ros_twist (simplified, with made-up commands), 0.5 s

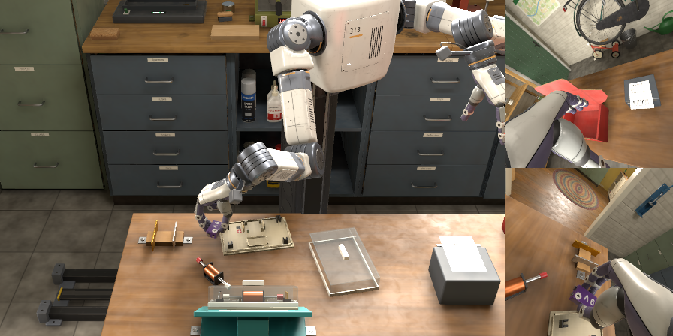R 352 -617 58, 1 0 -100, -75 -67 0, 21, tips 16 28 124, 24 65 125, 6 64 125, -10 41 58, -21 40 53. L 623 -56 302, 0 0 -100, -100 0 0, 96, tips 15 12 123, 21 -106 124, 4 -106 125, -13 -107 122, -28 -104 102. Base. Camera 1360 -1112 1009, -70 42 -57, 51 86 0

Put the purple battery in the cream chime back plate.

right_twist: {linear: {x: 0.003, y: 0.124, z: 0.003}, angular: {x: 0.00, y: 0.01, z: -1.10}}
right_gripper: {position: 0.006}
right_thumb: {thumb_x: -0.001, thumb_y: 0.002, thumb_z: 0.000}
right_index: {index_x: 0.000, index_y: 0.000, index_z: 0.000}
right_middle: {middle_x: 0.000, middle_y: 0.000, middle_z: 0.000}
right_ring: {ring_x: 0.000, ring_y: 0.000, ring_z: 0.000}
right_little: {little_x: -0.001, little_y: 0.002, little_z: -0.002}
left_twist: {linear: {x: 0.000, y: 0.000, z: 0.000}, angular: {x: 0.00, y: 0.00, z: 0.00}}
left_gripper: {position: 0.096}
left_thumb: {thumb_x: 0.000, thumb_y: 0.000, thumb_z: 0.000}
left_index: {index_x: 0.000, index_y: 0.000, index_z: 0.000}
left_middle: {middle_x: 0.000, middle_y: 0.000, middle_z: 0.000}
left_ring: {ring_x: 0.000, ring_y: 0.000, ring_z: 0.000}
left_little: {little_x: 0.000, little_y: 0.000, little_z: 0.000}
cmd_vel: {linear: {x: 0.000, y: 0.000}, angular: {z: 0.000}}
